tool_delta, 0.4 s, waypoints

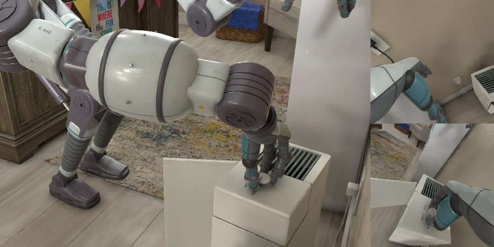R 157 473 671, 0 100 0, 68 0 73, 21, tips 25 36 153, 30 79 154, 6 76 154. L 325 205 1016, 0 100 0, -89 0 45, 119, tips 21 14 152, 30 -130 154, 6 -130 154. Camera 993, 0 46 89, 100 0 0

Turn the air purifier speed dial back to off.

R499501497500500499502t500499500i500501500m500501500 L500500501
